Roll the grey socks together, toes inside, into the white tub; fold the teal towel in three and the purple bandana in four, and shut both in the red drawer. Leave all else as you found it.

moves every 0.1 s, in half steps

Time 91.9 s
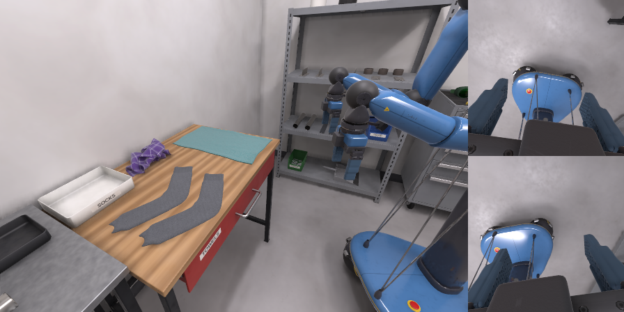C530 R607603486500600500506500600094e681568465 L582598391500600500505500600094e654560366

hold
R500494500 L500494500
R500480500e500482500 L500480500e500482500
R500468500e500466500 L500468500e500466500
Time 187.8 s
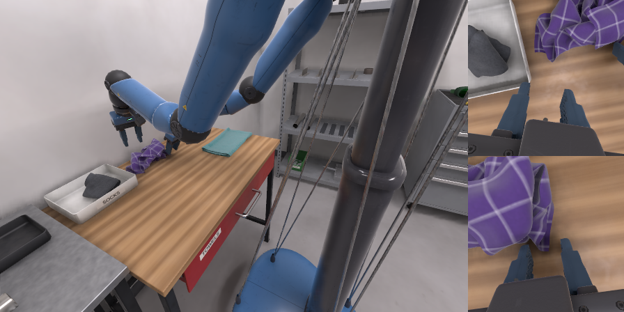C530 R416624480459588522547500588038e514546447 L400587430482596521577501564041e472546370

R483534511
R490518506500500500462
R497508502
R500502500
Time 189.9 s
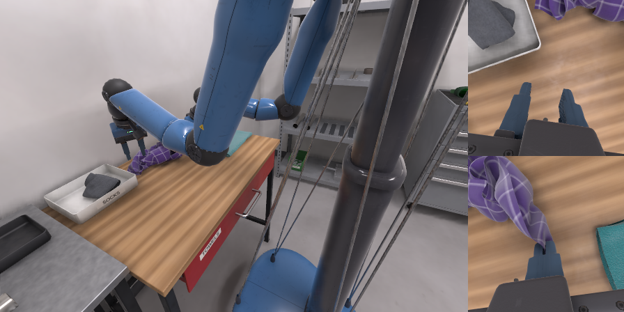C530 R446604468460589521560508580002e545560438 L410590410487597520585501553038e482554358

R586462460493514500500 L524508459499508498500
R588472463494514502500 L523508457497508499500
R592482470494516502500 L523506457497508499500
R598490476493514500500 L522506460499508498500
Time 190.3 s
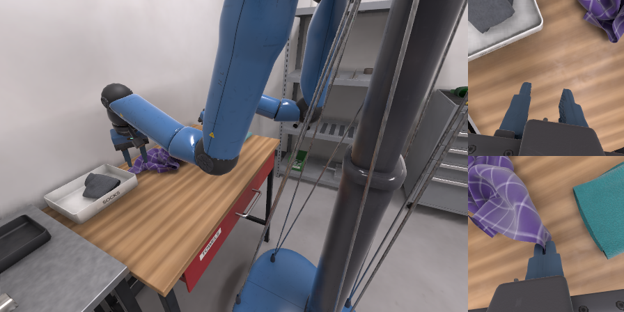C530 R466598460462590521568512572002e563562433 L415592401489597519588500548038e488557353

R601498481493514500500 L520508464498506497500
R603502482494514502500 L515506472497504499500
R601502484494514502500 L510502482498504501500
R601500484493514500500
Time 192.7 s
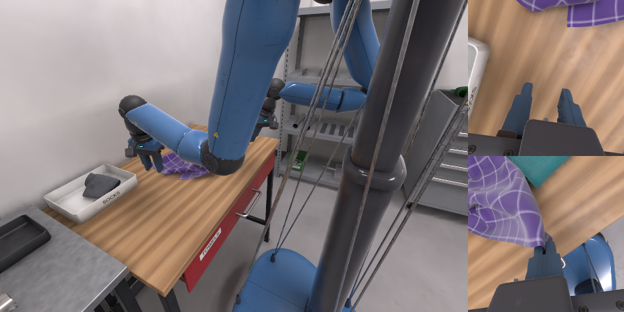C530 R512598451464591519581520555002e611548423 L426603408499599514595505468035e491558353

L523532540493572504500
L525532539493572504500
L525530539494572506500
L525530539494572506500
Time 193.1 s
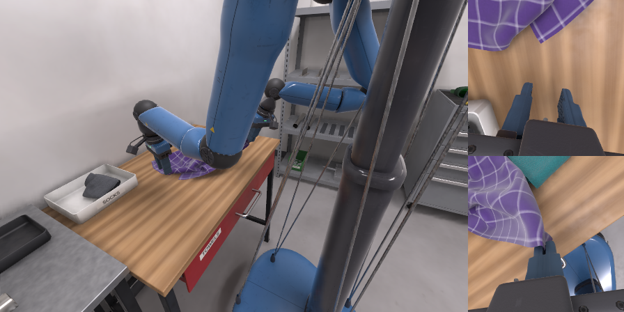C530 R512598451464591519581520555002e611548423 L431610416502600509563506423035e490557358

L524530537492572505500
L522528538492572505500
L521528537493570504500
L519526533496564505500
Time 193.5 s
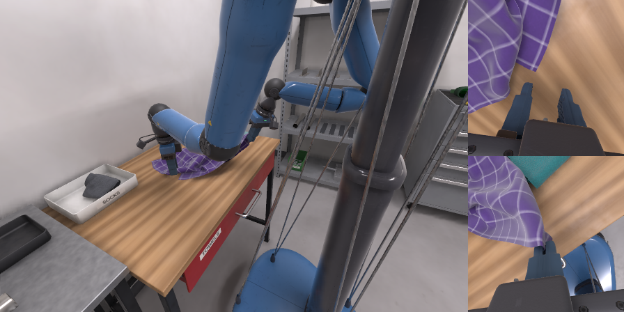C530 R512598451464591519581520555002e611548423 L436617424501600502515502401035e489555364

L514520526498548504500
L511516517497532502500
L505524508
L502536506500504500500
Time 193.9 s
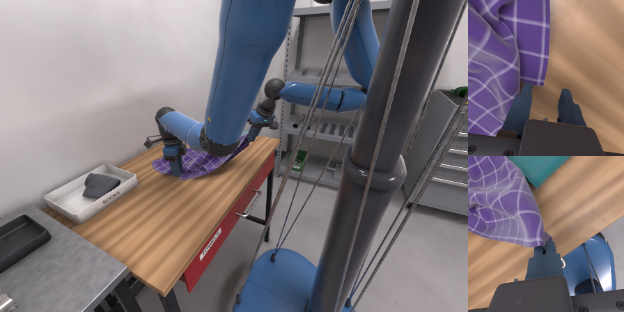C530 R512598451464591519581520555002e611548423 L438622428500600500494500400035e489554367

L501542509
L500542514
L499528522
L501512528
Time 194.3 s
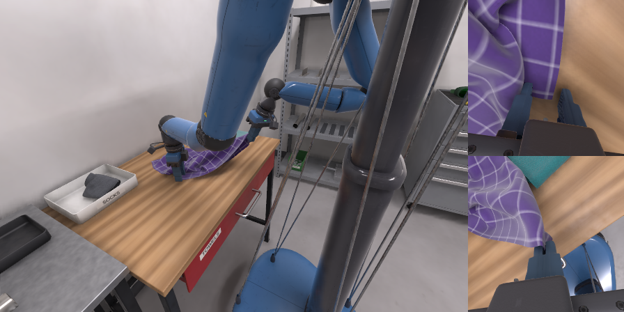C530 R512598451464591519581520555002e611548423 L438630432500600500494500400035e487552370

L502506522
L502506511501500502492
L502506503
hold
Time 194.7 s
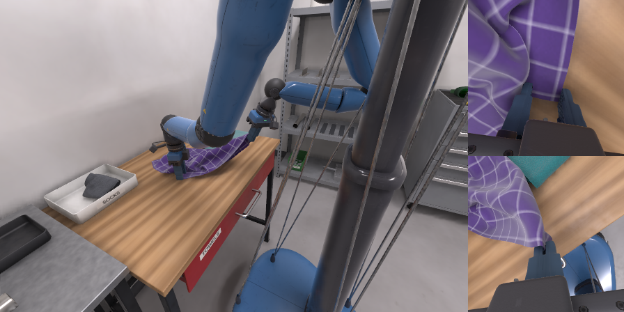C530 R512598451464591519581520555002e611548423 L438630434499600500494500400029e486551373

hold
L500506500499500498495
hold
L499506498500500500492
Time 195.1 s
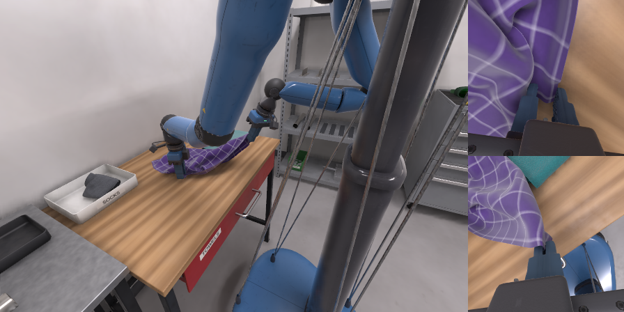C530 R512598451464591519581520555002e611548423 L438630434500600500494500400017e485550374

L501506502
L502506506500498500494
L501506509
L501506509500500500497
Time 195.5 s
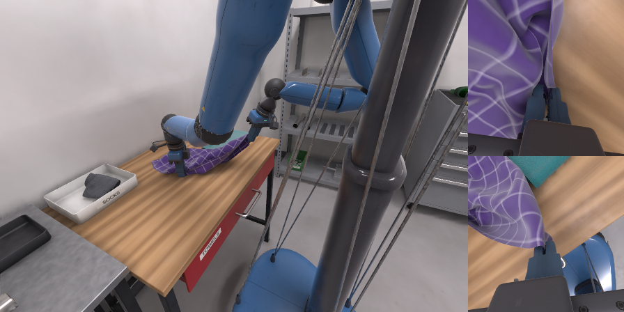C530 R512598451464591519581520555002e611548423 L438630436500600500494500400004e485550375

L502506511
L502506511500500500497
hold
hold
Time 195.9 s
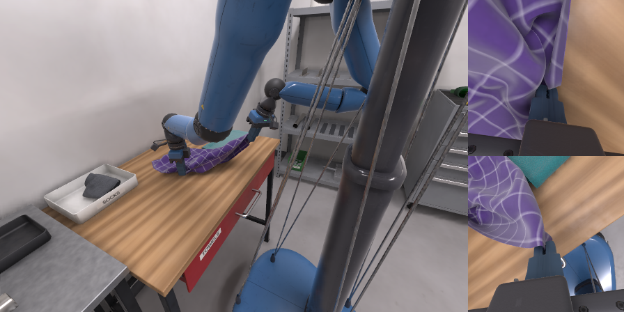C530 R512598451464591519581520555002e611548423 L438630438500600500494500400002e484549376

hold
hold
R497500502502492499500 L500500496500496500500
R495500503505482497500 L500492493501492502500
R492498505509468492500 L498478489504484502500
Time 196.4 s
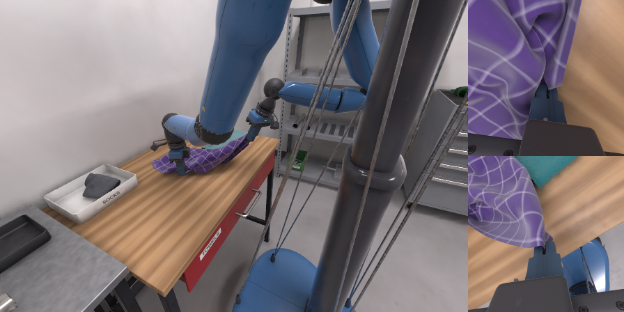C530 R512598452464592518576517563002e610548422 L438629437499600501499501400002e485550375

R488496507512456490500 L498466485505478504500
R485496507514448489500 L497462481506476506500
R485496507516446488500 L497460481506476506500
R485496510516446488500 L497458481509474506500
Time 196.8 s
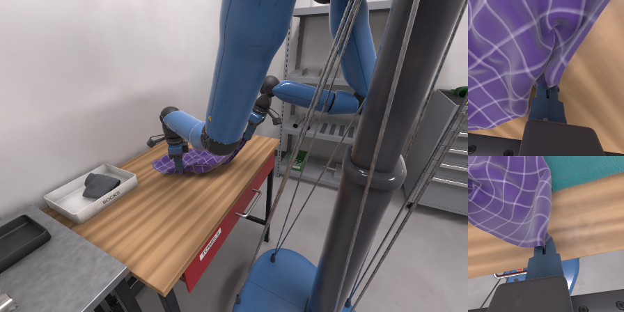C530 R508597453466593515547503588002e604551420 L438620433494600506517507402002e489554368

R486494511519446488500 L496456479510474508500
R481486512525448491500 L495452477515474512500
R478476514531452497500 L496448474520472516500
R477470517536454501500 L496442472522472519500
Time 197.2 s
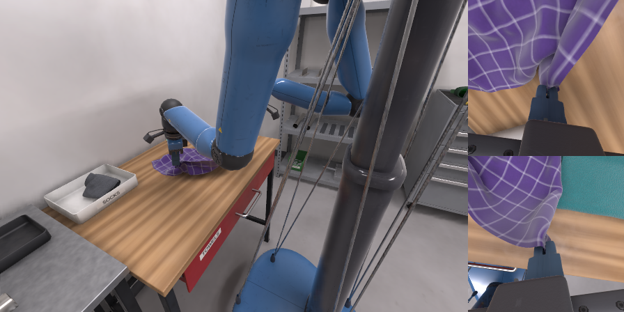C530 R504594457465591520510482598002e600553422 L437609428482597516535521409002e496558358

R476466518538456504500 L494436468526474522500
R475462516539456506500 L493434467527474523500
R472462515539456506500 L494434468528472525500
R472462515539456506500 L494434468528472525500
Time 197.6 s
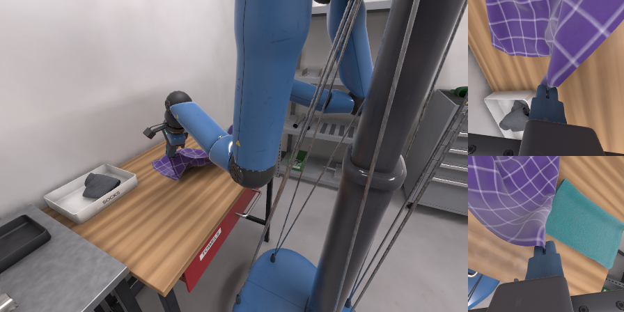C530 R498585460453582532479454586002e602553425 L435595421461587529547546424002e507561345

R472462515539456506500 L493434467528472525500
R472464515541456505500 L493434467528472525500
R471462514540458508500 L495432465528474525500
R471452514541462512500 L494426464529476527500
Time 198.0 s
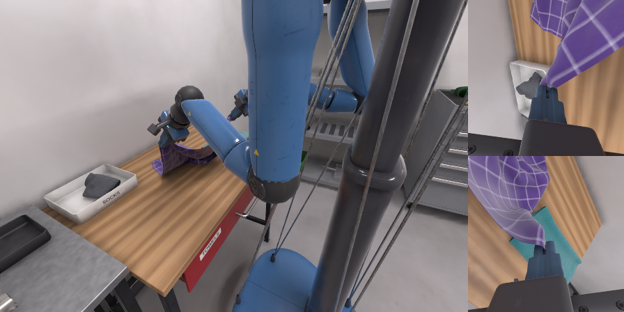C530 R492577464438569537458430558002e604552424 L434580413440571536549569447002e516562334

R467440516541470517500 L492420460531480530500
R462422519539480525500 L492410458534486535500
R462408522537488536500 L490400454535490540500
R460396523536492541500 L489394453535494544500
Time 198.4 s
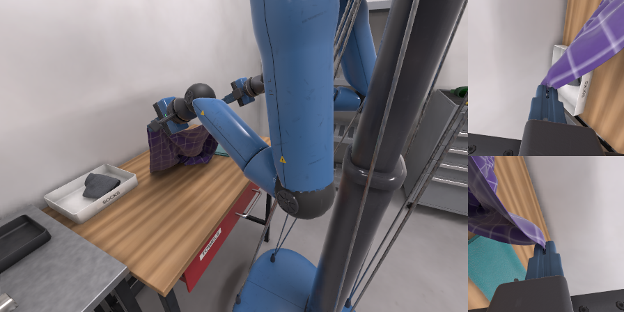C530 R484559468421542544468410529002e606551423 L432559403421543544533590471002e527559322

R460392523537496543500 L492390453536496546500
R462394522535498544500 L493392452535496544500
R467402519532496539500 L494402457533496541500
R476424515524496530500 L495426465525498532500
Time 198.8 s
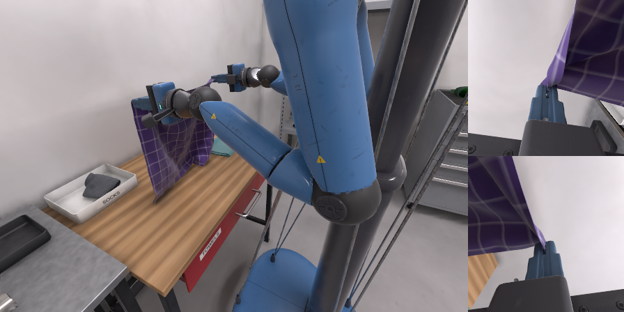C530 R476537472412505548496400504002e602552422 L431537394412506548504600496002e539554314

R485452510516498521500 L496452479517498523500
R492476505 L498474489
R497492502502500503500
hold
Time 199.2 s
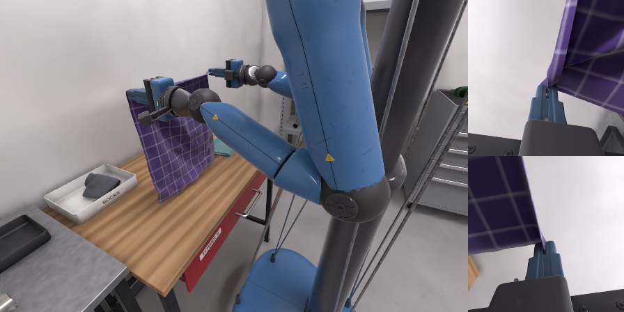C530 R474532473412496547503400498002e600554422 L430532392412497547497600502002e542553314

hold
hold
hold
hold
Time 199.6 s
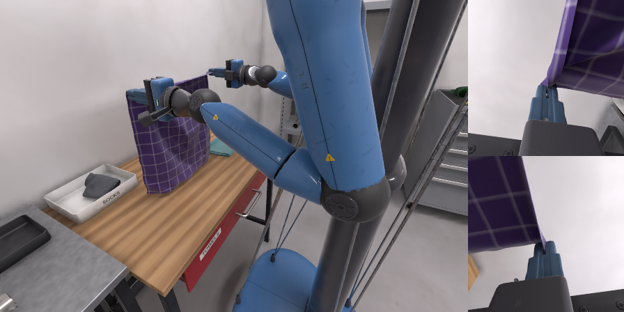C530 R474532473412497547503400499002e600554422 L430533392412497547497600501002e542553314

hold
hold
hold
hold
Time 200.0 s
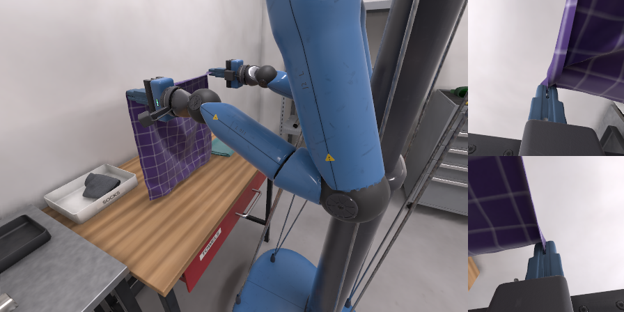C530 R474532473412497547503400499002e600554422 L430533392412497547497600501002e542553314

hold
hold
B497502500
B490506500
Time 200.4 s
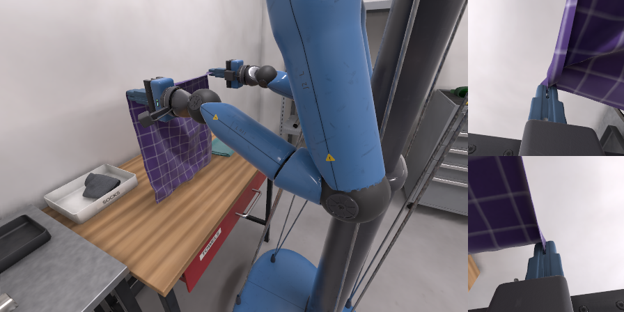C530 R474533473412497547503400499002e600554421 L430533391412497547498600501002e542553314

L501500497501500502500 B482510500
B476513500
R508494490 L507496489 B470517501
B463520501
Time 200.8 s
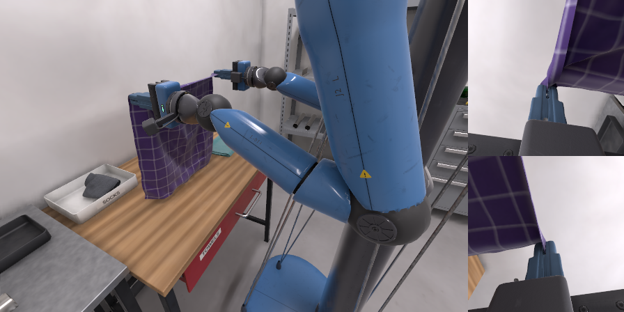C530 R481533461412497547503400499002e606554412 L437533380412496547497600502002e548553304

B459522500
B457524500
B454526500
B453526500
